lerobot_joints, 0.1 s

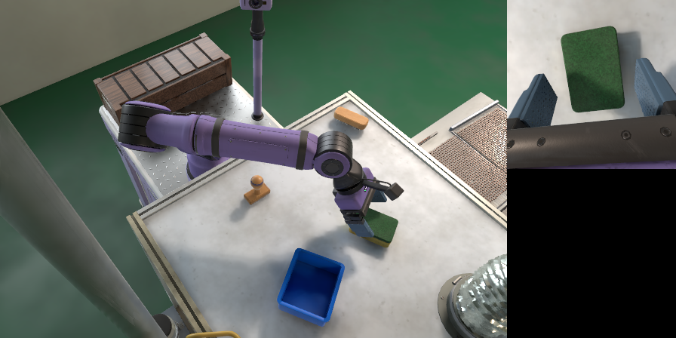R joints -119 -39 -79 99 130 -54 20, 829 16 56, 54 27 -80, 46 -89 1, 88. Camera 1043 -454 856, -48 34 -81, 58 81 -1
{"j1.pos": -119.5, "j2.pos": -38.7, "j3.pos": -79.4, "j4.pos": 98.8, "j5.pos": 129.8, "j6.pos": -54.4, "j7.pos": 19.9, "grip.pos": 94}

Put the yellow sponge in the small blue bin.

{"j1.pos": -119.3, "j2.pos": -39.0, "j3.pos": -80.5, "j4.pos": 100.8, "j5.pos": 128.7, "j6.pos": -52.3, "j7.pos": 20.9, "grip.pos": 94}
